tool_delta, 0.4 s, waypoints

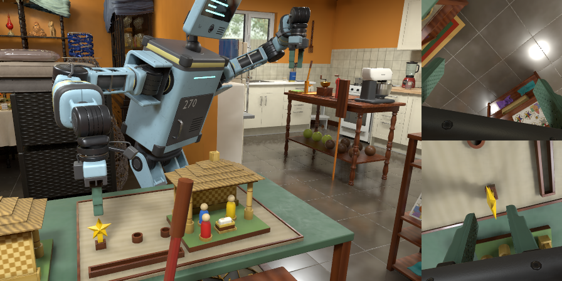R -265 346 702, 0 100 0, 35 0 -94, 36. L 379 20 1456, 0 100 0, 52 0 85, 110. Base. Camera 467, 0 25 97, 100 -2 0

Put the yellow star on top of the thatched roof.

R499500565499500497500 L500500500 B500500500
